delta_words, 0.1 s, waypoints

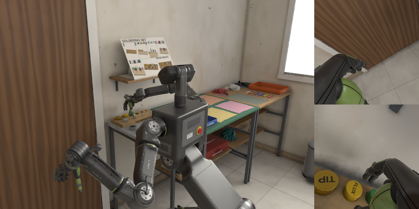R -223 635 1788, -22 97 12, -52 -22 83, 55, tips 15 11 124, 24 82 125, 6 82 125, -10 40 66, -21 39 60. L -360 647 906, 0 100 0, 75 0 -67, 96, tips 15 12 123, 21 -106 124, 4 -106 125, -13 -107 122, -28 -104 102. Base. Camera 711, 0 31 95, 100 0 0

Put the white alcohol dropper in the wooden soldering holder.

R right 13 up 7 near 3 tipaway 2 tipleft 2 close 1t500501500i500501500m500500500r500500500l500500500 L right 1 tipaway 0 B501501500
